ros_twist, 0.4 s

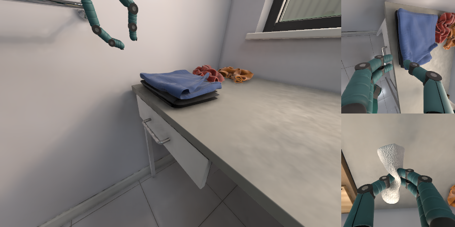R 462 -318 1001, 2 2 -100, 65 76 2, 3, tips 0 -15 145, 12 5 146, -12 6 146. L 496 220 991, 42 -19 -89, 56 -72 42, 22, tips 0 20 145, 12 -19 147, -12 -19 146. Base. Head 14 32. Camera 189 22 978, 83 21 -52, 25 -97 0

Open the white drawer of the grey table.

right_twist: {linear: {x: -0.032, y: -0.060, z: -0.001}, angular: {x: 0.00, y: 0.00, z: -0.15}}
right_gripper: {position: 0.000}
right_thumb: {thumb_x: 0.000, thumb_y: 0.000, thumb_z: 0.000}
right_index: {index_x: 0.000, index_y: 0.000, index_z: 0.000}
right_middle: {middle_x: 0.000, middle_y: 0.000, middle_z: 0.000}
left_twist: {linear: {x: 0.000, y: 0.000, z: 0.000}, angular: {x: 0.00, y: 0.00, z: 0.00}}
left_gripper: {position: 0.023}
left_thumb: {thumb_x: 0.000, thumb_y: 0.000, thumb_z: 0.000}
left_index: {index_x: 0.000, index_y: 0.000, index_z: 0.000}
left_middle: {middle_x: 0.000, middle_y: 0.000, middle_z: 0.000}
cmd_vel: {linear: {x: -0.019, y: -0.010}, angular: {z: 0.158}}
head: {pan: 0.00, tilt: 0.00}
